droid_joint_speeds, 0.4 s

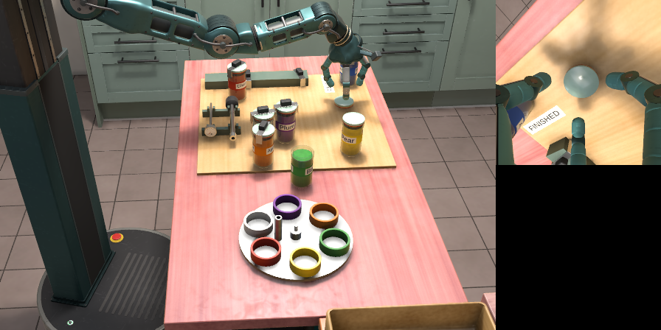R joints -22 60 44 12 -60 163, 687 266 70, 7 5 -100, -79 -60 -9, 73, tips 0 -45 152, 39 22 152, -39 22 153. Torso joints 635. Base. Camera 757 -1255 962, -18 77 -61, 98 22 -2

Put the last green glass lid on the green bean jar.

[0.00, -0.05, -0.26, 0.04, 0.30, -0.08, 0.55, 0.000, 0.004, 0.000, -0.005, -0.001, 0.000, 0.001, -0.002, 0.000, 0.000, 0.000, 0.000, 0.000]
